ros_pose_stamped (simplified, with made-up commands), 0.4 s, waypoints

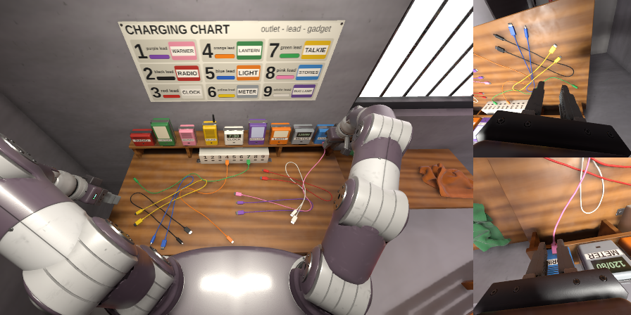R 590 -409 976, 30 1 -96, -2 100 0, 22. L 313 419 1025, 27 -16 -95, 37 93 -5, 32. Base. Head 0 52. Camera 19 0 1623, 61 0 -79, 0 -100 0
right_pose: {position: {x: 0.5896, y: -0.4092, z: 0.9762}, orientation: {x: -0.010, y: 0.989, z: 0.004, w: 0.149}}
right_gripper: {position: 0.0219}
left_pose: {position: {x: 0.3131, y: 0.4194, z: 1.0249}, orientation: {x: 0.183, y: 0.970, z: -0.055, w: 0.148}}
left_gripper: {position: 0.0317}
base: {forward: 0.0000, left: 0.0000, turn_left: 0.000}
head: {pan: -0.002, tilt: 0.908}

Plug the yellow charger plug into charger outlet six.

right_pose: {position: {x: 0.4592, y: -0.4131, z: 1.0089}, orientation: {x: -0.111, y: 0.982, z: 0.034, w: 0.148}}
right_gripper: {position: 0.0249}
left_pose: {position: {x: 0.3505, y: 0.4154, z: 1.0177}, orientation: {x: -0.036, y: 0.987, z: -0.010, w: 0.153}}
base: {forward: 0.0001, left: 0.0000, turn_left: 0.001}
